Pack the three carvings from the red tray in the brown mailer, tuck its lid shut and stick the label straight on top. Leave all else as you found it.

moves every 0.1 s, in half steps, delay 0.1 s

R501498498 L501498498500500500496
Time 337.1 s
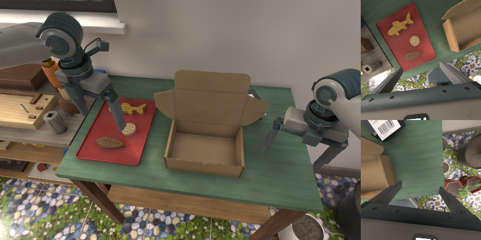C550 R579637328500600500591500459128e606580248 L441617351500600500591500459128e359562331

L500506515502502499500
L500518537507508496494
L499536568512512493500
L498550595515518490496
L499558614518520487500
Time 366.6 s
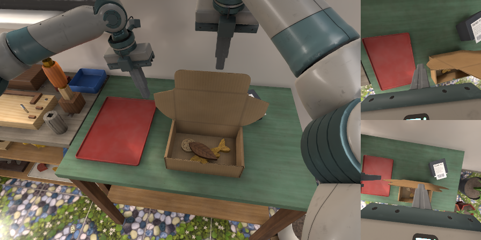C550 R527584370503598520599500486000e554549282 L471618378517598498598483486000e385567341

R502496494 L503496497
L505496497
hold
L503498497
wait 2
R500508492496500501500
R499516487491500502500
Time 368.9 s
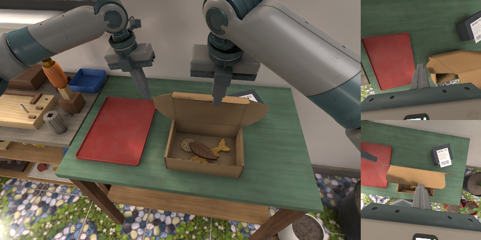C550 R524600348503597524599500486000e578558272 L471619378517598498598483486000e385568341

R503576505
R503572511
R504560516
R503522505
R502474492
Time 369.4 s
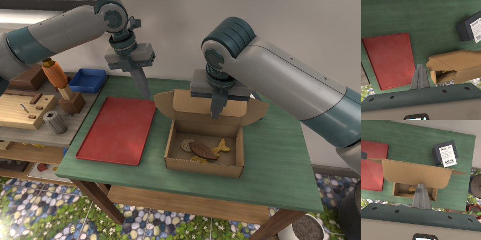C550 R524612349503597526599500486000e580565273 L471618378517598498598483486000e385567341

R512430480e501460488
R527408472497500503500e508452479
R557416462494500507500e529462465
R585440456489500509500
R610468463488498511500
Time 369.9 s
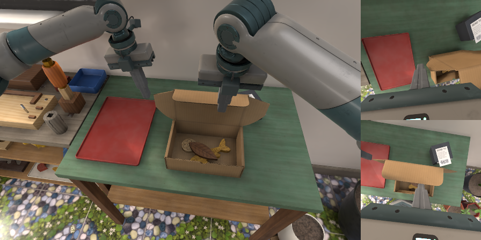C550 R529600345502597524599502486000e581559270 L471618378517598498597483486000e385567341

R625486477490498512500
R632500490490500512500
R633508500491500510500
R632516510491500510500
R624524523488498511500e510522494
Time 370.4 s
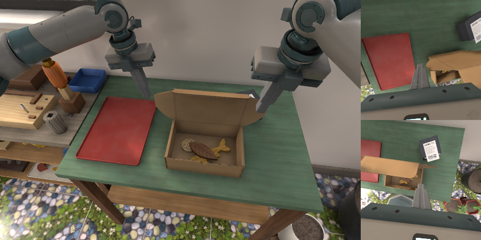C550 R553598343494598517599509486000e592562260 L471618378517598498598483486000e385567341

R608540543487498511500e480518526
R589554561485498510500
R561560569485498508500
R541560570488498507500
R523556565490498506500
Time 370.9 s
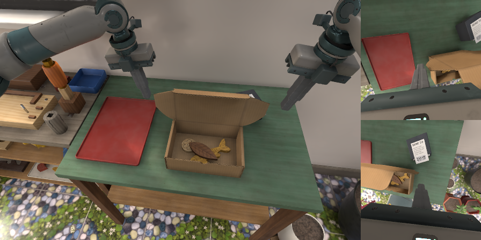C550 R573607353485599507598516487000e589566265 L471618378517599498598483486000e385567341

R506558554493500502500
R492556541
R489542526
hold
hold
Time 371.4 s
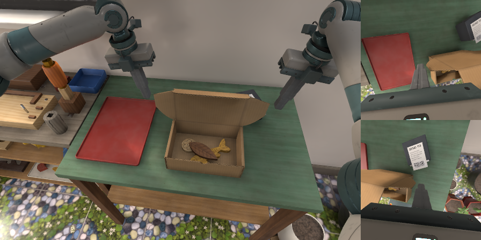C550 R574617362482598502597518486000e574570277 L471618378517599498598483486000e385567341

hold
hold
hold
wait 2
R497498495
hold
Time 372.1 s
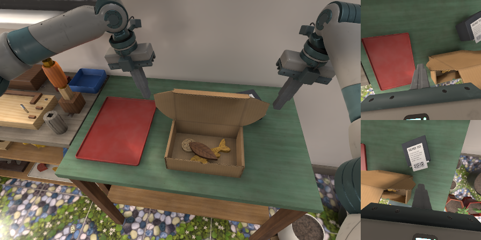C550 R573618363483599503598517486000e574570278 L471618378517598498598483486000e385567341

hold
R497498495
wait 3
R485500496 L513496491
R473500494 L525496484
R470500487 L528498475
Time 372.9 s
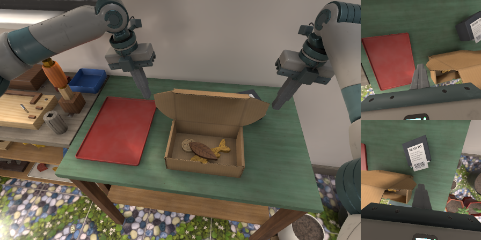C550 R572618363483599503598517486000e574570278 L472618377517598498598483486000e385567341

R477500479 L521498471
R483500470 L511500468
R485500467 L506500464
R482502462499498502500 L505500460
R477502456e536508475 L509502453
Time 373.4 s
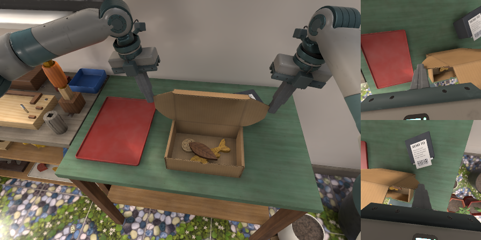C550 R568618359484599503598516486000e580572274 L475618372517599498598483486000e386567341

R466504451e540510470 L518502445
R454504450e538510469 L528504437
R443504453 L543504437
R435506459 L552504442
R429506472 L559506452
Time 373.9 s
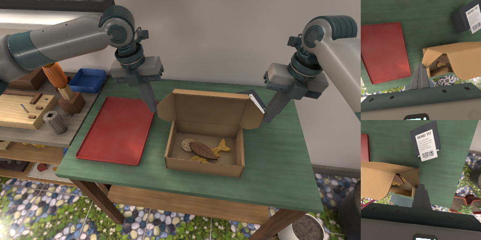C550 R561619350484599503598516486000e588573267 L479619361517599498598483486000e386566341

R430506482 L562506464
R442502492 L555504476
hold
R510498501 L491498504e494500498
R555494503 L447494518e452504493
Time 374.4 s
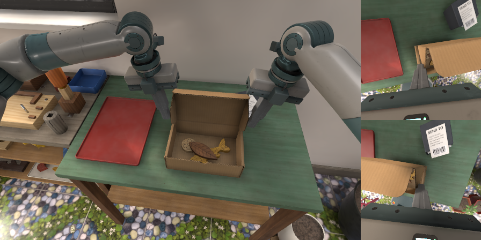C550 R551620347483599502598517487000e589575267 L489620356517599498598483486000e394566343

R588486512 L417486535e432504489
R596478521 L412478548e435502488
R575472538 L436470559
R548470551 L467470564
R523478544 L490478549
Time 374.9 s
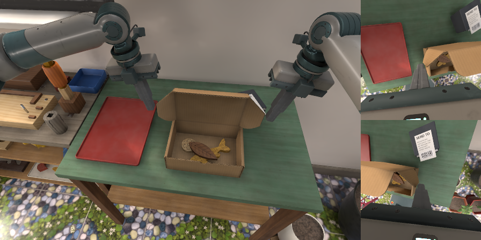C550 R565616352482598502597518487000e588573267 L475616364517598498597482486000e384566341

hold
hold
hold
hold
hold
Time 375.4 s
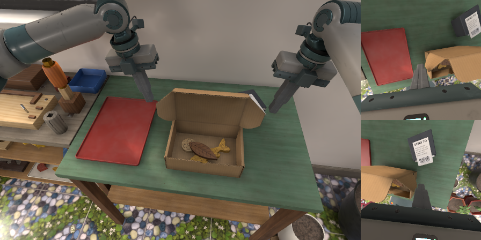C550 R567614356483598502598517487000e582570272 L475615369517598498598483486000e385565341

hold
L501498498
R501498498 L501498498
R500498500
hold
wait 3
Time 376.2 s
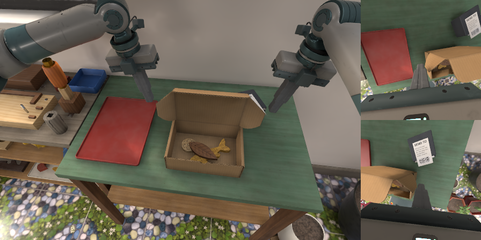C550 R567615357483598502598517487000e581570273 L475615370517598498598483486000e385565341

R476496506 L525496501
R452496515 L551494504
R434496519 L568494503
R435496515500502500500e464494523 L566496500
R442496506 L559496492
R449496498 L549496487
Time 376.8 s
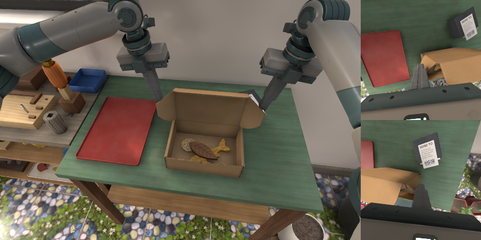C550 R558614360483599502598517486000e577569276 L485614370517599497598483486000e396564342

R456498494 L540496482
R465500490 L530500482e527496501
R476502481 L520502474
R484506468 L508506465
R486514452 L499512452
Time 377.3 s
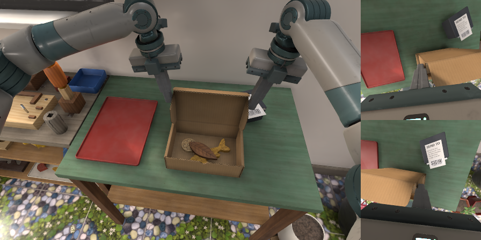C550 R552614359484599502598517486000e577570276 L491614368517599498598483486000e400563342

R485522442 L496520441
R485530435 L495530436
R485538435 L496538434
R486546438 L495546438
R487552442e543536464 L495552443
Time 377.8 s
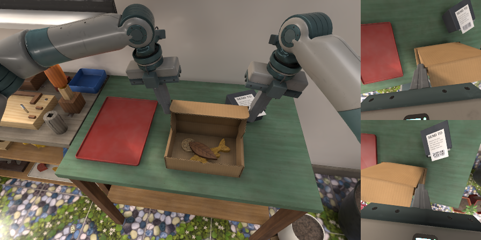C550 R550617349484599503598516485000e587574269 L490617357517599499598483486000e396565342

R488558449e539532465 L496556447
R488562453e533536470 L497560451
R489566457 L496564457e491528504
R489564464 L496566462
R492566469 L499566468
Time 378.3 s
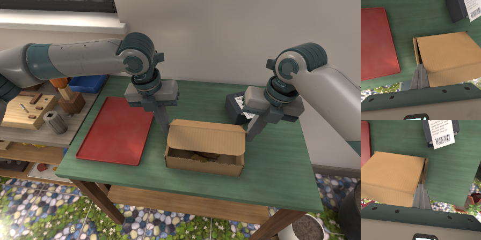C550 R548628339484599503598517486000e595580262 L488628347517599498598483486000e393569343

R493562475 L499562473
R494546484 L501546482
R494528490
L502510494
hold
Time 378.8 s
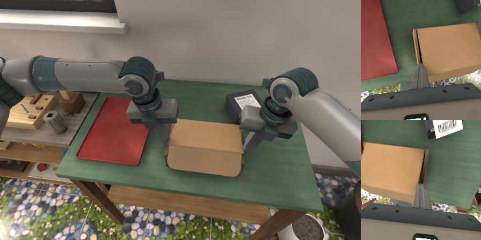C550 R548638335484599503598517485000e598586259 L488639343517599498598483486000e392574343

hold
hold
R518492497 L482492505
R537480496499500502500 L465486519499502498500
R542450485500500506500 L464472548498502491500
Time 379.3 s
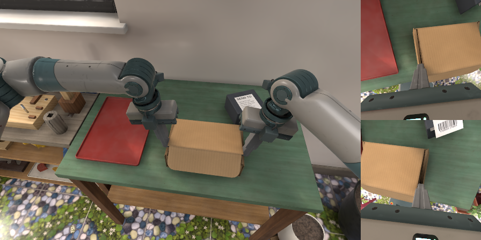C550 R549639334483599503598517486000e598586258 L487639343517599498598483486000e391574343

R533422472502502513500 L472460575498502485500
R520398458503500518500 L487448598497500480500
R514386452503500520500 L500440610496500476500e478504496
R508382450503500520500 L523442610497500472500e498502499
R495384453502500521500e521464464 L549448597496500470500
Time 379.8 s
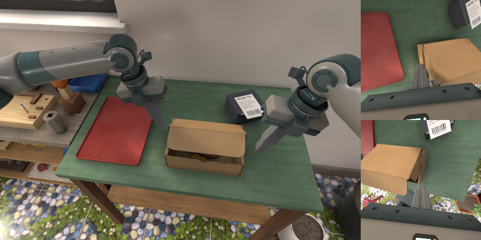C550 R554622328474597504595526486000e604582251 L483630360528596495595472486000e383575342

R464402467504500524500e509472482 L584466563496500470500
R426424481503500526500e494480507 L614482530498500470500
R396454500504498524500 L634498503497498472500
R378476511502500523500 L642506490497498472500
R371496513502500521500 L632508483498498477500
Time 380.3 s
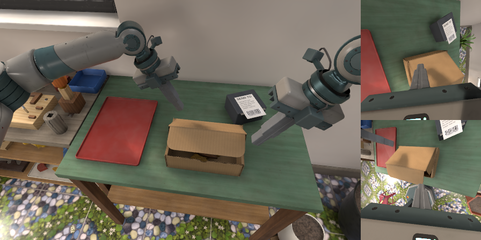C550 R543606324460591507590541487000e605577248 L502626370546589493588454487000e391578344

R374512510501500517500 L615514476499500481500
R382532498502500513500 L586518466500500485500
R396552485 L562526457
R413568477 L537528458
R432574476e495544509 L524528461
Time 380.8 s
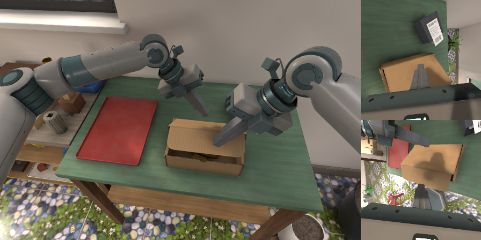C550 R519613325451587508586549487000e600583256 L522630364555583492582444488000e404584345

R454572481e499538504 L511524470
R471566485 L505520476
R487558494 L499514483
R496550501 L499508489
R501544513
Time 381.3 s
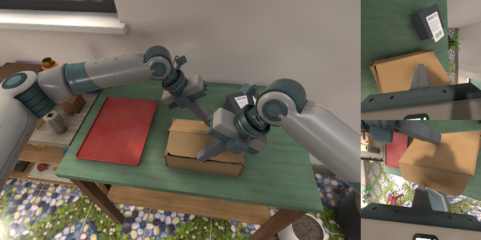C550 R513625322451587508586550487000e600589256 L523634360555583492582444488000e403586345

R502538521
R504534530
R504528537
R505522541
R507514541
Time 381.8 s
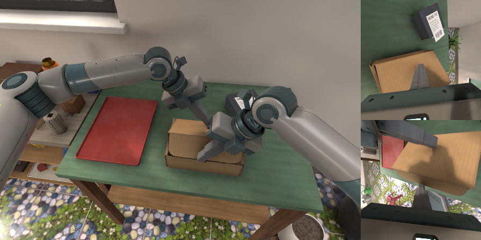C550 R513633327451587507586550487000e599594258 L523634360555583492582444488000e403586345

R506508531
hold
hold
R501500502
hold
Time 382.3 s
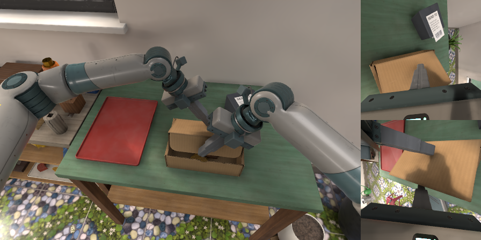C550 R514634332451587507586550487000e596595260 L523634360555583492582444488000e403586345

hold
hold
R500504500500500500500 L499504496e502500501
R500508500 L500506494e502500499
R501512498 L498510491
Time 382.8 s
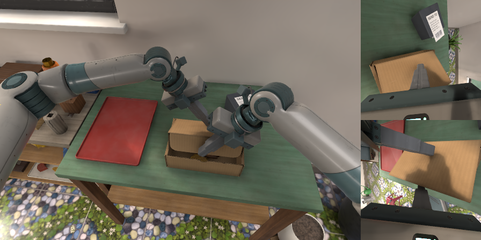C550 R514634332450587507586550487000e596595260 L523634360555583492582444488000e403586345

R499514498 L498512491
R501510498 L498512491
R499508496 L498512491
R500510494 L498512491
R500510494 L498512491
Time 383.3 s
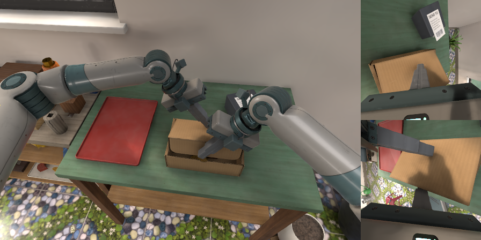C550 R514637332451587507586550487000e596597260 L523635359556583492582444488000e403586345

R500510494 L500514494
R501506490 L500514494
R503494476 L498520491
R510478463502504501510 L498526491
R529462463505512504500e541480451 L498532491
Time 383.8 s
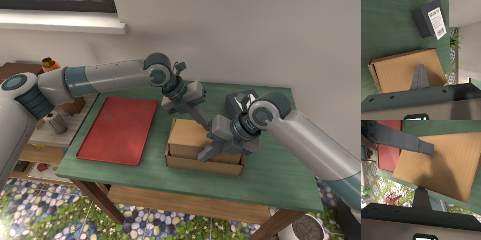C550 R514639329451587507586550487000e597598259 L523638358556583492582444488000e402587345

R550452469507524506514e552480434 L500532494
R572446481508534509500 L499528498
R584444489509542511511 L501524498
R592446499511544513500
R591450507511546513508 L500508500
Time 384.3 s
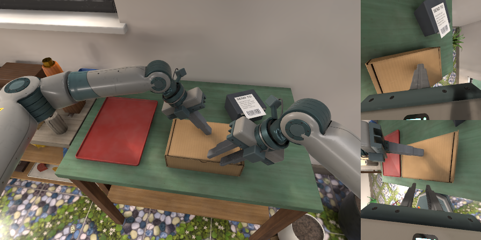C550 R526629325449584521579555474034e607595246 L523642357556583492582444488000e402590345

R589460523511546513500 L498488499
R584470541511546513505 L492470500500498500510
R579484560511548513500 L470456498501498502500
R572492575511548512504 L440452498503498503520
R569502586511548512500e502512492 L408454495505498505500
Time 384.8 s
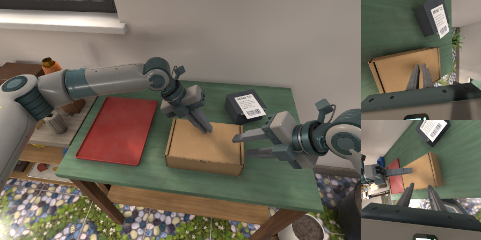C550 R543623332452577543562564455051e615595232 L521639357555583492582445488022e401589345

R567506594513548512505 L386456493504498507513
R566510596513548512500 L373458493504498507500
R566510596513548512504 L369458492504498507511e393472476
R568510596513548512500 L366460495506498510500e394474472
R568512596511548512504 L366460497506498510510e397470467
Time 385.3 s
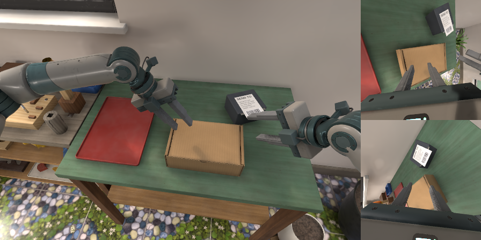C550 R556625350463569562540572443060e614597232 L499631356552586497585448488046e383583343

R567518594511546512500 L365460499506498510500
R562528588512542510500 L365462501504498509509
R547542569509532507500 L366460504504498509500
R528552547e483532522 L370460503504498509505
R511544526504510501500e490520514 L387466501504500509500
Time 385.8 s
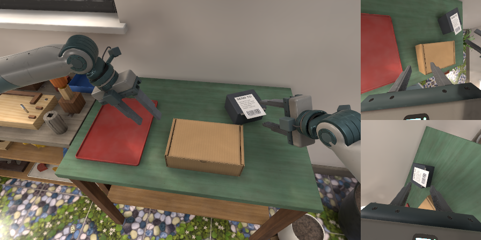C550 R569630368477563575518578440064e611603237 L472623357547589501588454487070e362578335

Re493512509 L408472501504500507500
R501510502 L440480500
hold
R501500498
hold
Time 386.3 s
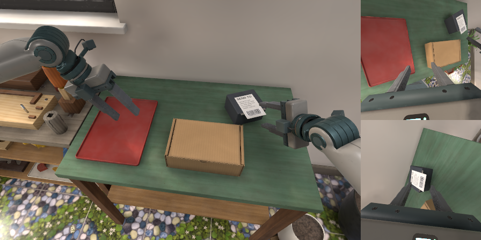C550 R570635370479561576516579441064e610605238 L458619357544590503589457486070e350577328

hold
hold
R494512513
R491528531500500500497
R487538544
R488538549500500500495
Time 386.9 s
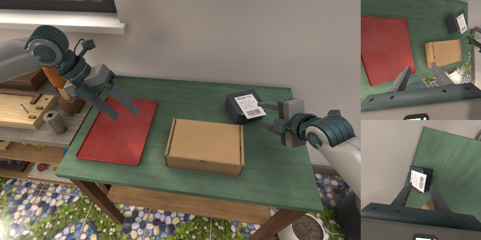C550 R569638374479562576517579441061e608607242 L457619357543590503590458487070e350577328

R487528544
R490518537
R491508524
hold
R499498504
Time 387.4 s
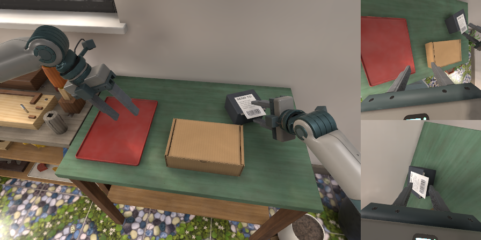C550 R567642381479562576517579441056e604609248 L457619357543590503590458487070e350577328

R501496498500502500460
R501496498500500500460
R501496498500500500460
R499494504502500501478
hold
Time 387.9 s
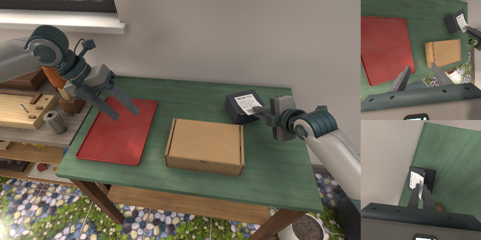C550 R567642381479562576516579441000e604609248 L458618357543590503590458486070e350577328

hold
hold
hold
hold
R499482498
R499460498
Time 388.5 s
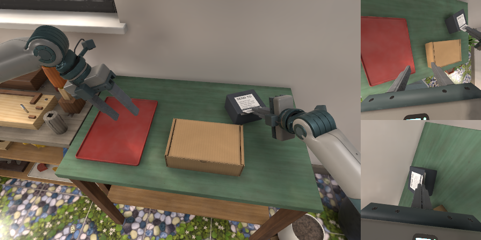C550 R567642381479561576516579441000e604609248 L457619357543590503590458487070e350577328

R500432494
R501412488
R495396474500494500500e511448497
R486392463500484500500e516446488
R464416457500470500500
